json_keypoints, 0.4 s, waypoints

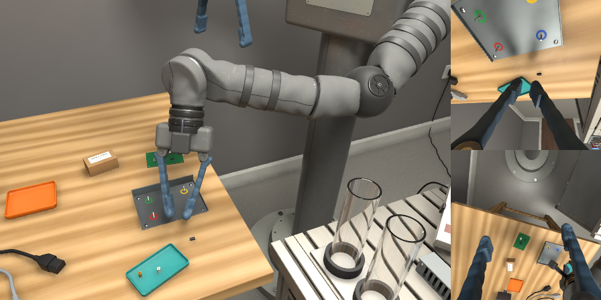R 397 -125 283, 0 0 -100, 0 100 0, 124. L 699 37 62, 41 23 -88, -58 81 -6, 15. Camera 1004 431 561, -60 -54 -59, -67 75 0
{"right": {"points": [396.6, -124.8, 403.1, 396.4, -196.8, 283.1, 396.7, -52.8, 283.1]}, "left": {"points": [649.6, 9.4, 167.7, 688.6, 51.5, 60.9, 708.9, 23.1, 62.8]}}

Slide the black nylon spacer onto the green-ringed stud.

{"left": {"points": [672.4, 29.3, 150.4, 685.4, 79.9, 41.0, 714.7, 60.8, 41.2]}}
